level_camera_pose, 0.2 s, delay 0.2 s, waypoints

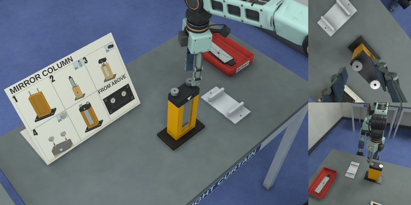R 120 848 869, 0 100 0, 24 0 -97, 57. Base. Camera 1128, 0 75 66, 100 0 0
R530712467500600500524500403057 B500500500

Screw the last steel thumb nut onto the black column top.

R538704458500600500524500403101
